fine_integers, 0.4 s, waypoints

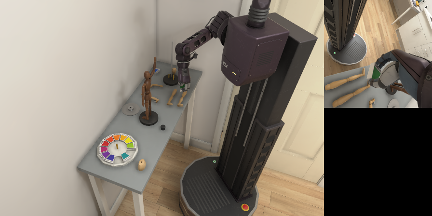R 170 -286 147, 4 -28 -96, 12 95 -27, 37, tips 13 13 104, 20 62 105, 6 63 105, -9 35 47, -18 35 43. Base. Camera 704 696 1042, -28 -67 -69, -92 38 0
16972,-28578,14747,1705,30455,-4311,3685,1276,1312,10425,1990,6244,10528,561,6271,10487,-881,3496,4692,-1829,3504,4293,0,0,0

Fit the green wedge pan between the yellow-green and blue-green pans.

17083,-27452,15049,583,29877,-4561,2238,1372,3190,10032,1884,5277,10339,528,5299,10208,-900,3517,4667,-1796,3502,4287,14,16,3
